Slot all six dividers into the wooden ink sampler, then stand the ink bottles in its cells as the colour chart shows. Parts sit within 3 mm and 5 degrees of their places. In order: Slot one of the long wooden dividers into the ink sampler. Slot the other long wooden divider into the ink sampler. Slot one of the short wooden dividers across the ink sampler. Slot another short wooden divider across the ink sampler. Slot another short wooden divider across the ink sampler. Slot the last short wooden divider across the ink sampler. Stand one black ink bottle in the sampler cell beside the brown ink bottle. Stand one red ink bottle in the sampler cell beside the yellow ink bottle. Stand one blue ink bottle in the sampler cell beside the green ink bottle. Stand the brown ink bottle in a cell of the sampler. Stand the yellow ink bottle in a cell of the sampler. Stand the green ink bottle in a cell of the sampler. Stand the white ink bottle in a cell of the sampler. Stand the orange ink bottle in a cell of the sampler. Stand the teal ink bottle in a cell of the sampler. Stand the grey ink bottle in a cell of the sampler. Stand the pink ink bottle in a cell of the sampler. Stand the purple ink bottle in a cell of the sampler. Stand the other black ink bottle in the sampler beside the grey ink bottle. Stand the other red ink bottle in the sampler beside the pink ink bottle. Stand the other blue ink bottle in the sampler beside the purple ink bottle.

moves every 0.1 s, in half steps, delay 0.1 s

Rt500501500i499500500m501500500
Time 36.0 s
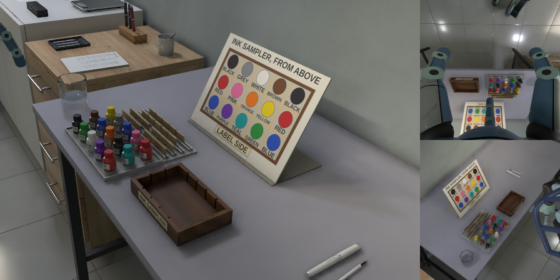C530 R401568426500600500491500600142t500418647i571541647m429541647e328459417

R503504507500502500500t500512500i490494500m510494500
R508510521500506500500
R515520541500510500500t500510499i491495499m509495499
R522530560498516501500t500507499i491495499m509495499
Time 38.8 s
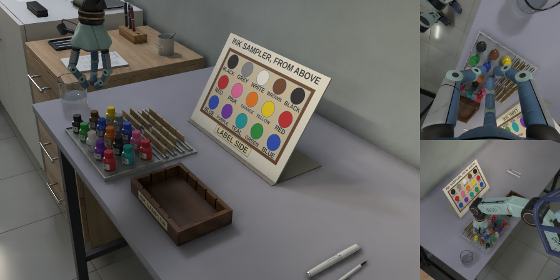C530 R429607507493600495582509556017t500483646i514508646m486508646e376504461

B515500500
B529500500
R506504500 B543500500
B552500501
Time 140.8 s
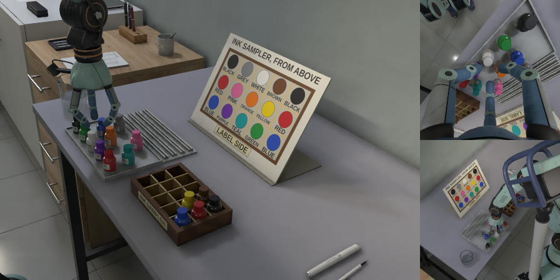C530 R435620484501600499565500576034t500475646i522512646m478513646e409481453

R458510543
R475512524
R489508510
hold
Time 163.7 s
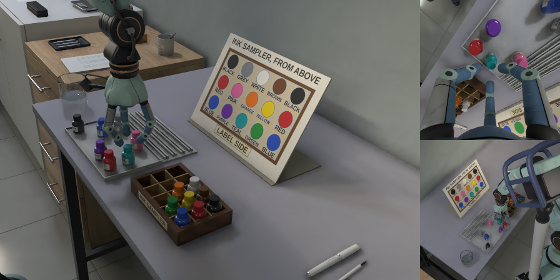C530 R458622467501600500565500576035t500474647i522512646m478513646e419485444

hold
hold
hold
hold
R503512501t500505500i496498500m504498500
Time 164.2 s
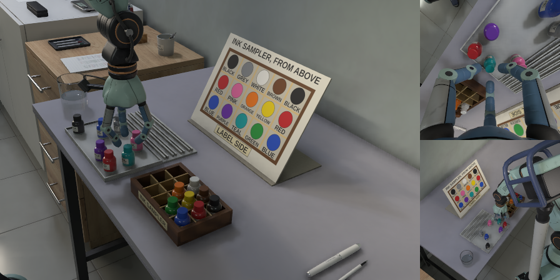C530 R457623468500600500565500576035t500474647i522512646m478513646e419485445

R501524502
R500528500t500505500i496498500m504498500
R499524498t500505500i496498500m504497500
R499518498t500505500i496498500m504497500
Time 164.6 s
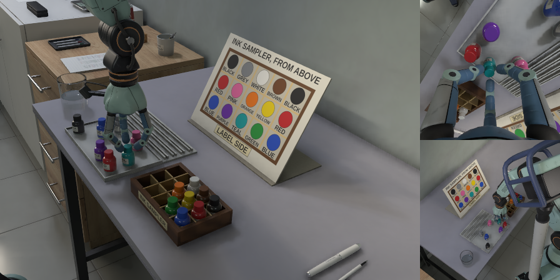C530 R457627468500600500565500576026t500480647i518510646m482511646e421488446

R500512500t500505500i496498500m504497500
Rt500505500i496498500m504498500
Rt500501500i498499500m501500500
Rt500505498i494497497m506497497
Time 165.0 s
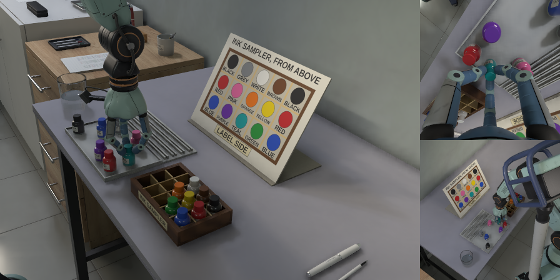C530 R457629468500600500565500576018t500484647i515509647m485509647e423490447

R500498500t500509495i488493493m512493493
R500490500t500513493i484490490m517490490
R500478500
R500456500i485491491
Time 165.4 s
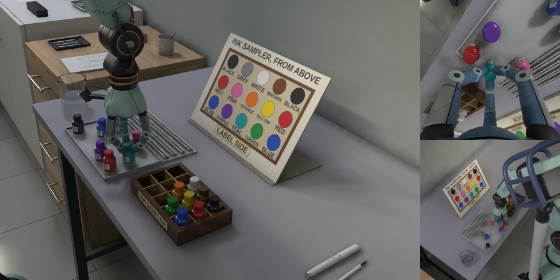C530 R457628468500600500565500576015t500486646i514508646m486508646e422489446

R502438495m515491491
R514434475
R528442454
R543466431
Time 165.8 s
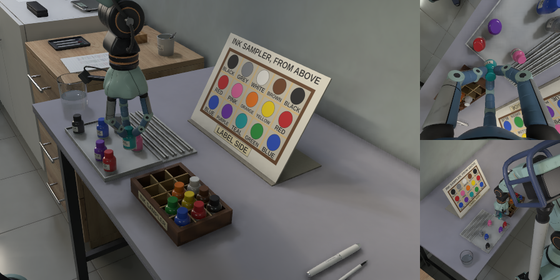C530 R459615464501600500565500576015t500486646i514508646m486508646e416482442

R552490415
R555498407
R555500407
R556500409
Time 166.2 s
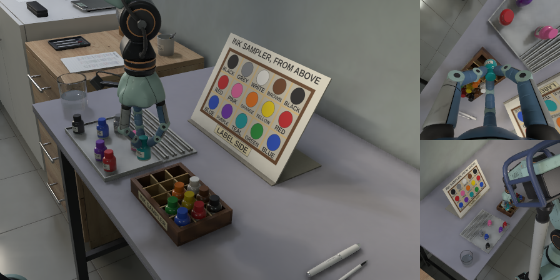C530 R471612446500600501565500576015t500486646i514508646m486508646e418481433

R553502412
R541506432
R526508456
R513508478
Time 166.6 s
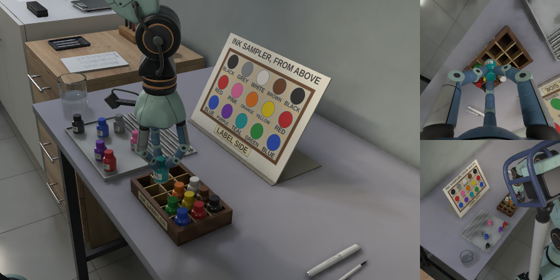C530 R481613429500600501565500576015t500486646i514508646m486508646e423485424

R504506492
hold
hold
hold
Ri484492491
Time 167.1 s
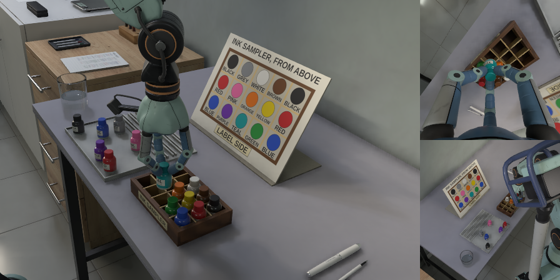C530 R482614427500600500565500576015t500486646i514508646m486508646e425486423

hold
hold
R498518501500502500500
R497538499500504500500
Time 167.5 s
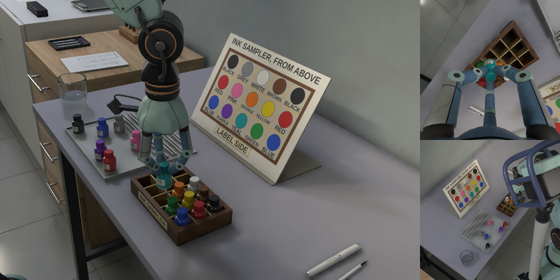C530 R482614427500600500565500576015t500486646i514508646m486508646e425486423

R497550499
R500548500
R500542500
R500532500
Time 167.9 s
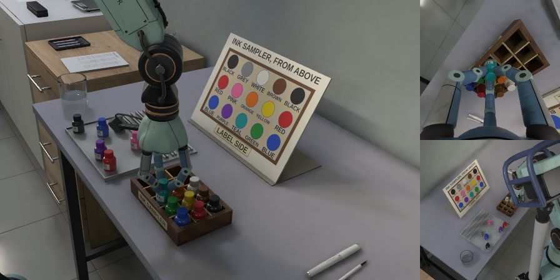C530 R481625427500600500566500575015t500486646i514508646m486508646e429492423

R500520500
R500512500
hold
hold
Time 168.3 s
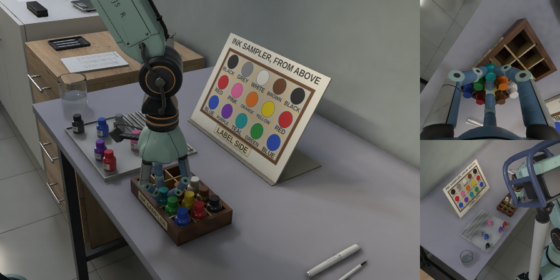C530 R481629427500600500566500575015t500486646i514508646m486508646e432495423

R500500500
hold
Rt500508496i488494494m512494494
Rt500503499i496498498m504498498
R500502500t500499500i501500500m499500500
R500500500t500497500i503502500m497501500
R500496500t500495500i504502500m496502500
R500482500t500490500i508504500m492505500
R499466503t500492500i505503500m494504500
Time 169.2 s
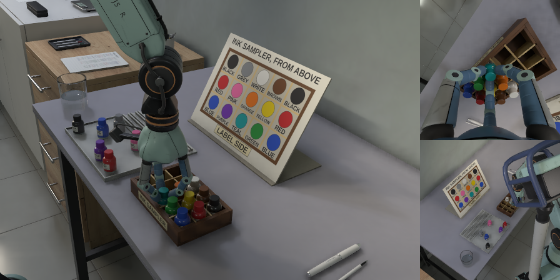C530 R481629427500600500566500575021t500482646i517510646m483509646e432495423

R490462519m497502500
R482468539t500499500
R471480564
R463492584
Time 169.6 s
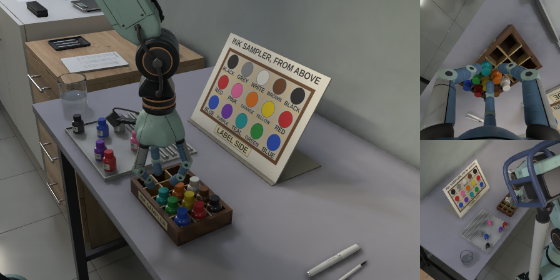C530 R479622431501600500566500575034t500474646i522512646m478513646e427489425

R458498594
R456500595
R458500593
R458500594501498502500
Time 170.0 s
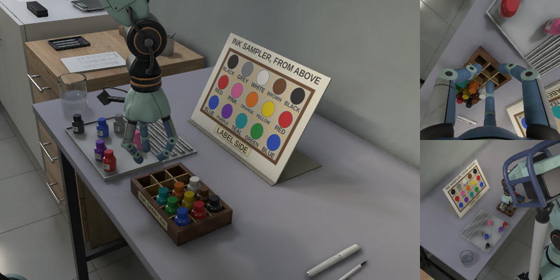C530 R471620451501600499566500575034t500475646i522513646m478512646e423487435

R458500594
R456502595
R456502593
R458500593
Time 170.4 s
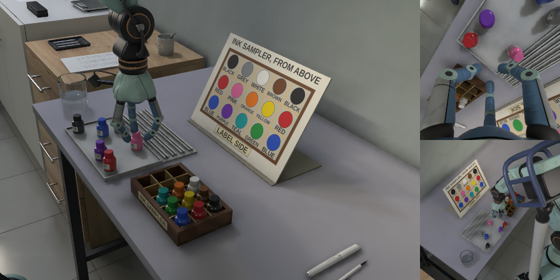C530 R461620472500600499565501576034t500475646i522513646m478512646e419486446

R458500594
R459500592
R461502589
R463506580
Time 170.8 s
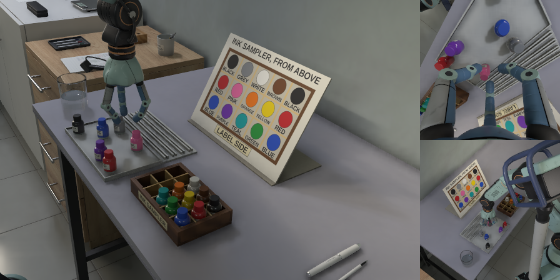C530 R452620492500600499565501576034t500475646i522513646m478512646e415488457

R473510555
R485512533
R494510513
hold
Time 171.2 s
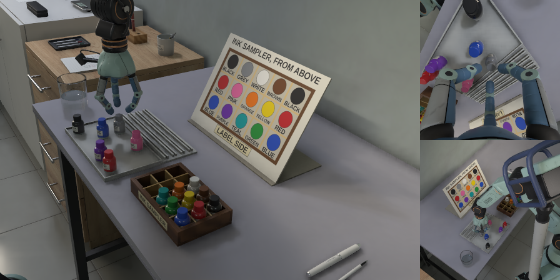C530 R445622505500600499565501576034t500475646i522513646m478512646e413491465

hold
hold
hold
R500510500500498500500t500504500i497498500m504498500
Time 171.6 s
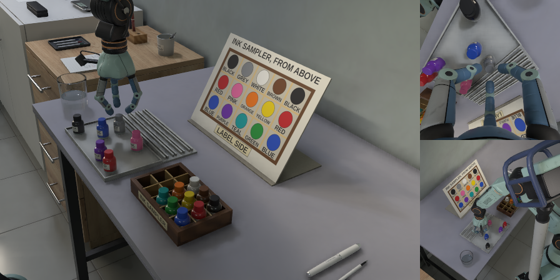C530 R445623505500600500565500576034t500475646i522513646m478512646e413491465

R501520497
R501526497t500504500i497498500
R500526500t500504500i496498500m504498500
R500518500t500504500m504498500
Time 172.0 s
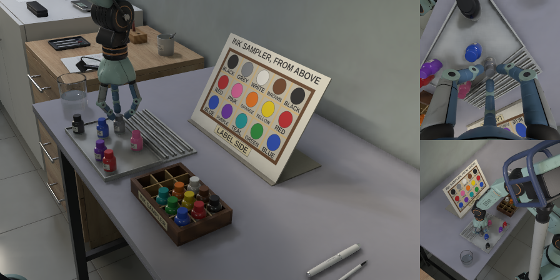C530 R446627505500600500565501576026t500479646i519511646m482511646e414493466

R500510500t500504500i496498500m504498500
R500504500t500504500i496498500m504498500
Rt500504500i496498500m504498500
Rt500501500i500499500m500499500
R498498501t500505497i494496496m506496496
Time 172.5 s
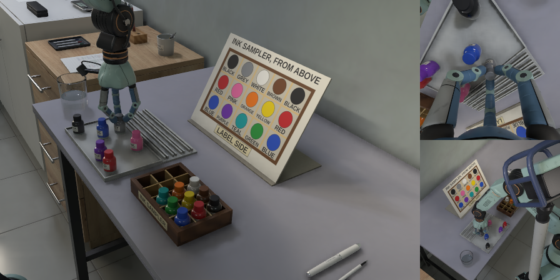C530 R446629505500600500565500576018t500483647i515509647m486508647e415495467

R500492500t500510495i488493493m512493493
R500480500t500513493i484491490m516491490
R499458498t500512494i485491491m515492491
R502442495
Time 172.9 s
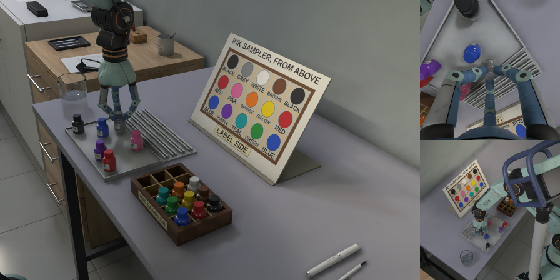C530 R446627505500600500565500576015t500485646i514508646m487508646e414493466

R515436482
R529442464500500500500
R545464443
R556486426
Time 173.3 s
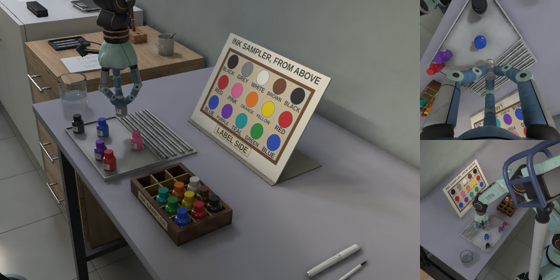C530 R449614501500600500565500576015t500485646i514508646m487508645e411485459

R562496419
R563498417
R564500414
R562500415
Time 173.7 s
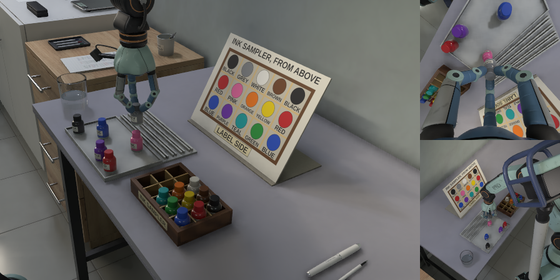C530 R462612484500600500565500576015t500485646i514508646m487508645e415484450

R563500417
R563500417
R565500416
R562500419
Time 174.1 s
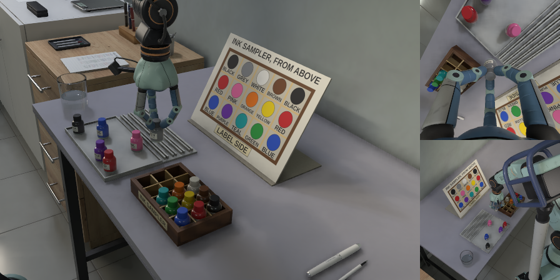C530 R476612465500600500565500576015t500485646i514508646m487508645e421486441

R557502423
R551504432
R535506451
R520508473
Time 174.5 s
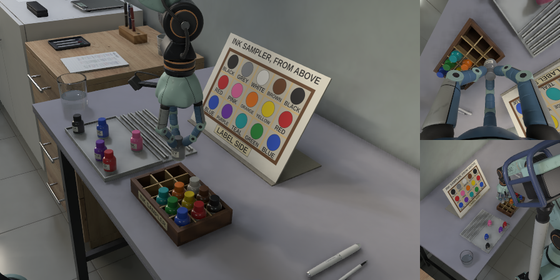C530 R489613449500600500565500576015t500485646i514508646m487508645e427491433

R508508488
R503506497
hold
hold
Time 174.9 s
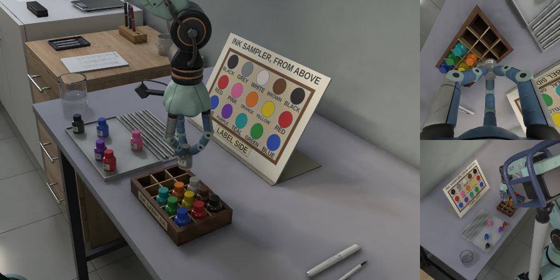C530 R491614445500600500565500576015t500485646i514508646m487508645e429493432

hold
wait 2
R499516498500498500500
R499534498499496503500
R499546498
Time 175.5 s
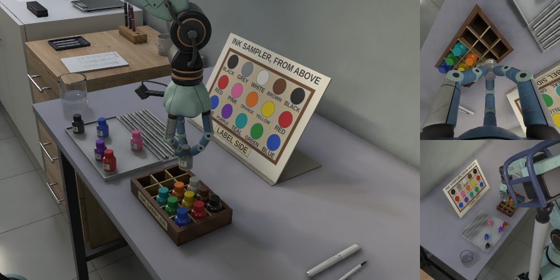C530 R491615445500600500564500577015t500485646i514508646m487508645e430493432

R500548500
R498542501
R500532500
R500522500
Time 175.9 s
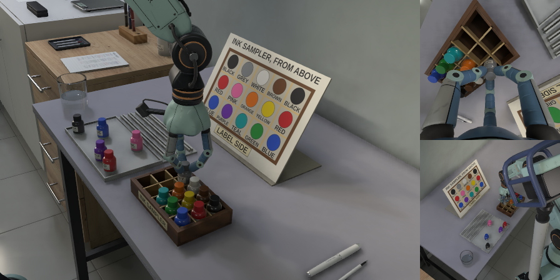C530 R491625445499600499563501577015t500485646i514508646m487508645e434499432

R500512500
hold
hold
hold
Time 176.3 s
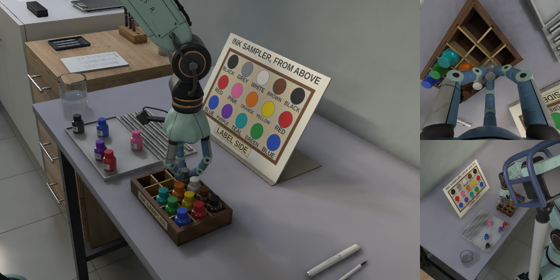C530 R491629445499600499563501577015t500485646i514508646m487508645e435501433

R500502500t500506497i493495496m508496496
Rt500499500i499500500m501500500
Rt500498500i502501500m498501500
R500494500t500496500i503502500m496502500
R500480500t500493500i506504500m493504500
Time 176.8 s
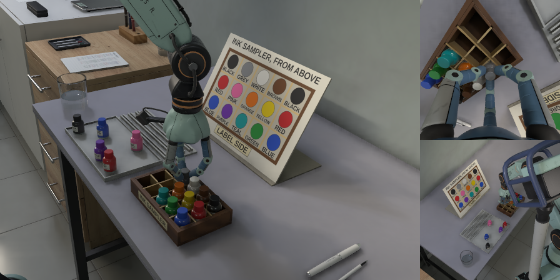C530 R491629445499600499563501577018t500483646i515509646m486508646e435502433

R497466503t500493500i506504500m493504500
R487464516i504502501m495503501
R474468533
R458482554
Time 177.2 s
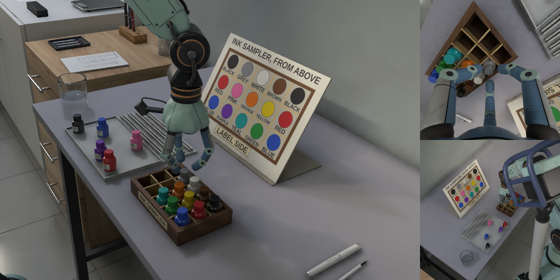C530 R490623446499600499563501577033t500476646i521513646m479512646e432497433

R444492572
R438498581502502499500
R438500581
R439500578
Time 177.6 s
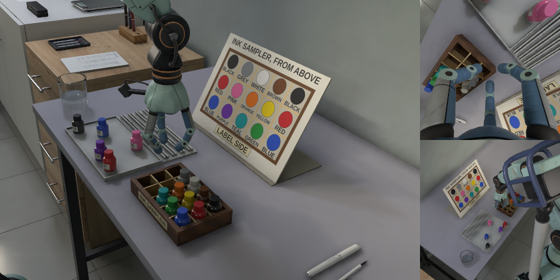C530 R479620461500600500564501577034t500475646i522513647m478513647e426492440

R439500576500502500500
R442502575
R447504569
R462510548
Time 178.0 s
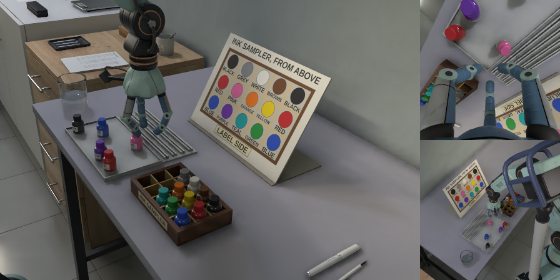C530 R465620477500600499565500576034t500475646i522513647m478513647e421489449

R479512525
R491510510
hold
hold
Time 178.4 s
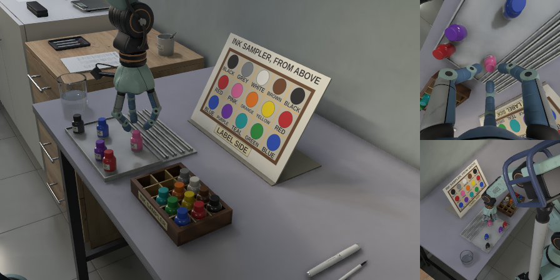C530 R460623484500600499565500576034t500475646i522513647m478513647e419490453

hold
hold
R501510502t500504501i495497500m504497500
R499522503
R498528501t500504500i495497500m505497500
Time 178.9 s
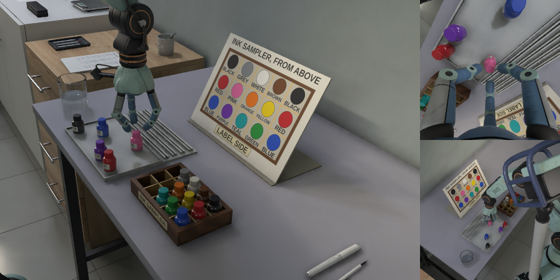C530 R460623485500600500565500576032t500476646i521512647m479512647e420490454

R500526500t500506500i495497500m505497500
R500518500t500506500i495497500m505498500
R500510500t500505500i495497500m505497500
R500504500t500501500i495497500m501500500
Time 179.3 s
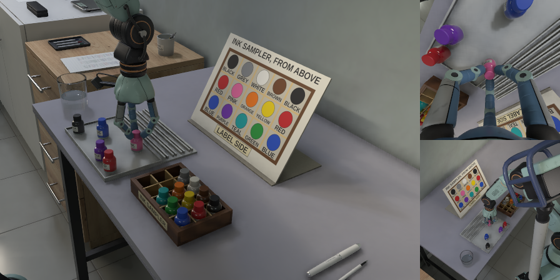C530 R459629485500600500565500576019t500482647i514509647m484509647e422494455

Rt500505497i494496496m506496496
Rt500510495i488493493m513493493
R500500500t500514493i484490489m518490490
R500490500t500509496i489494494m512493494
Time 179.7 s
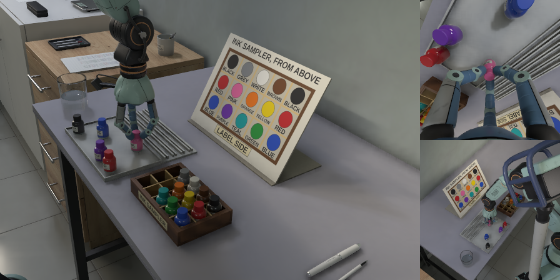C530 R459629485500600500565500576015t500484646i512507647m486508646e422494455

R500480500t500509496
R500462500
R501446497i489494494
R509438484
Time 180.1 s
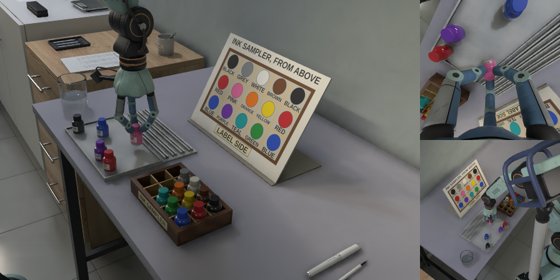C530 R459623485500600500565500576015t500484646i512507647m486508647e420491454

R517438466
R530460444
R542482425500500500500
R548494412
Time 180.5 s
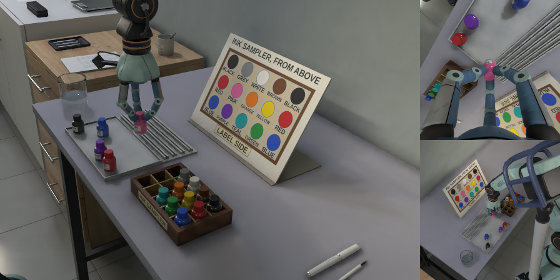C530 R464612475500600500565500576015t500484646i512507647m486508647e416484447

R548498412m511492494
R549500409t500510495i488494493m512491493
R549500409t500509496i489494494m511492494
R547500414t500511496i488493493m513491493
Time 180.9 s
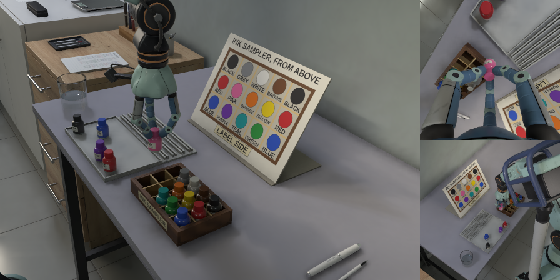C530 R475612456500600501565500576015t500484646i512507646m486508647e420484437

R540504423t500511495i487493492m514491492
R530506444t500512494i486492492m514490491
R519508465
R509508484t500512494m515490491
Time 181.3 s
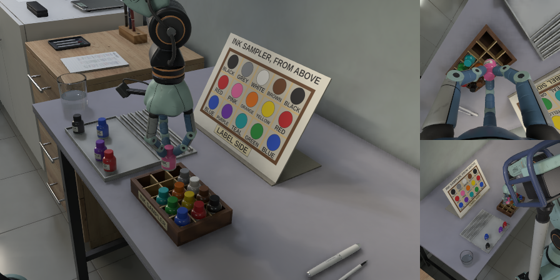C530 R483613441500600501565500576015t500484646i512507646m486508646e425487430

R502506495
hold
hold
hold
hold
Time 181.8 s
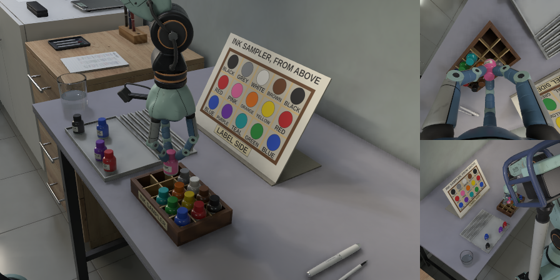C530 R484614440500600500565500576015t500484646i512507646m486508646e426488429

hold
R498518501
R496536501497500499500
R498546501
R500548500
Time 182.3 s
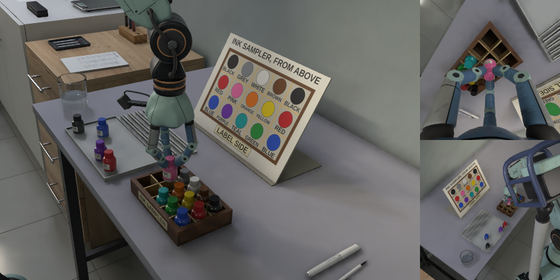C530 R484619440500600499565501576015t500484646i512507646m486508646e427490430

R500542500
R500534500
R500522500
R500510500
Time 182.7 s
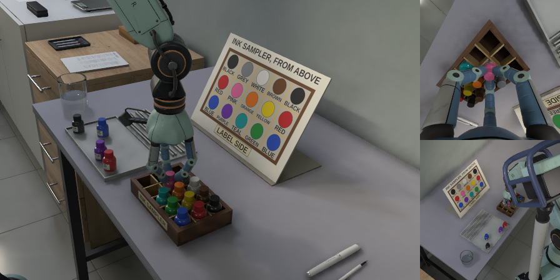C530 R484628440500600499565501576015t500484646i512507646m486508646e432496431

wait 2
R500500500
hold
Rt500509496i489494494m511491494
R500502500t500503499i496498498m504497498
Rt500499500i501501500m499501500
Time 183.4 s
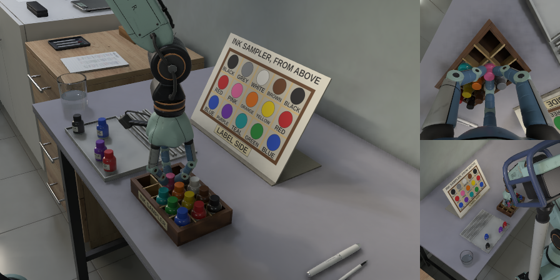C530 R484629440501600499565500576015t500484646i512507646m486508646e432497431

R500500500t500497500i503501500m497502500
R500496500t500495500i504502500m496502500
R500480500t500491500i509505500m492504500
R496466501t500493500m495503500
